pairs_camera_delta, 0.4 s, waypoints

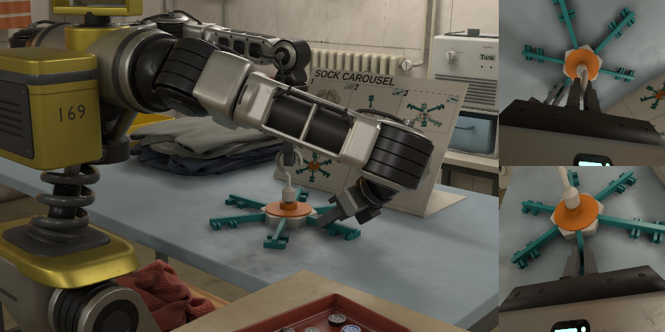R 150 107 1305, -58 48 66, 67 -19 72, 9. L 81 -14 1336, 0 97 26, 22 -25 94, 8. Base. Camera 1269, 0 -96 -26

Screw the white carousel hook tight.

R: position x=+0 y=+0 z=+0 rotation rx=+0.0 ry=+0.1 rz=+0.0 grip=-9 | L: position x=+0 y=+1 z=+0 rotation rx=+0.0 ry=+7.2 rz=+2.0 grip=-8 | base forward=+0 left=+0 turn_left=+0.0
